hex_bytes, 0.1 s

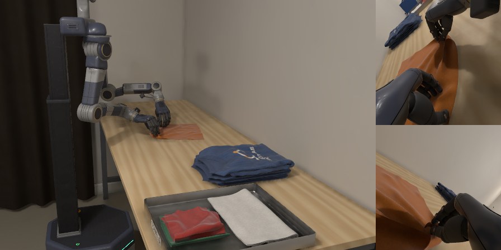R -160 546 1769, 52 82 -21, 77 -57 -30, 0, tips 16 38 126, 21 55 127, 3 50 127, -13 47 121, -28 49 109. L -156 559 1977, 1 100 -1, -39 1 92, 36, tips 15 -21 124, 21 -72 125, 4 -72 125, -13 -73 122, -28 -74 110. Base. Camera 577, 1 27 96, 100 -2 0

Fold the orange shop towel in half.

800800800800800800FFF80080080080080080080080080080080080080080080080180080D8008008009F7800800800800800800800800800800800800800800800800800800
